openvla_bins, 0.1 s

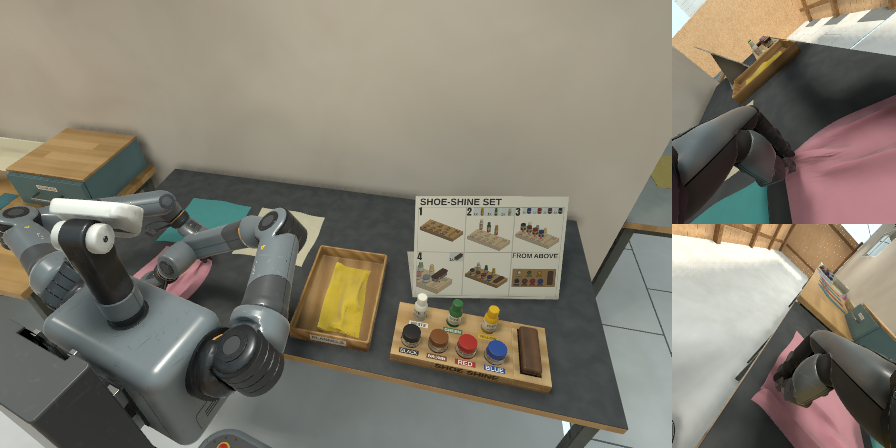R -517 231 1218, 0 74 67, -97 -16 18, 0, tips 17 42 121, 24 49 124, 6 42 121, -14 43 56. L -421 109 1357, 5 77 64, -96 -13 24, 0, tips 17 -33 123, 23 -47 124, 6 -44 123, -14 -43 56. Base. Camera 994, -3 -75 -66

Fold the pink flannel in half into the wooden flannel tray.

128 128 128 128 128 128 0 127 123 131 128 130 130 128 130 130 128 129 126 128 128 128 128 128 128 0 128 128 128 128 128 128 128 128 128 128 128 128 128 128 128
